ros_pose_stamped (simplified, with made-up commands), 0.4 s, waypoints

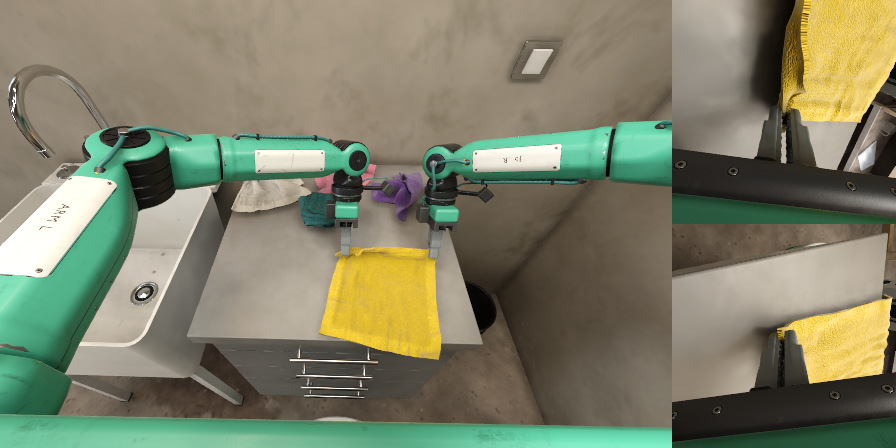R 531 -219 911, -47 0 -88, -88 0 47, 3. L 533 -15 916, -47 1 -88, -88 1 47, 6. Base. Camera 135 0 1456, 66 1 -75, 2 -100 0
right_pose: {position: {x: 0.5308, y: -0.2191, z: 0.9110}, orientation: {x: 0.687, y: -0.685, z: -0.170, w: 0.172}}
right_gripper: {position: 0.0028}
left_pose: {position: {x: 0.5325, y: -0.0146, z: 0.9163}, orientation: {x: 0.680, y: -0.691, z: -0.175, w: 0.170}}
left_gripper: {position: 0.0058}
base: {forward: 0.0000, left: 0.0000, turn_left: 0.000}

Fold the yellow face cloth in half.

right_pose: {position: {x: 0.5650, y: -0.2194, z: 0.8969}, orientation: {x: 0.685, y: -0.683, z: -0.179, w: 0.180}}
right_gripper: {position: 0.0000}
left_pose: {position: {x: 0.5669, y: -0.0159, z: 0.9027}, orientation: {x: 0.678, y: -0.689, z: -0.183, w: 0.178}}
left_gripper: {position: 0.0045}
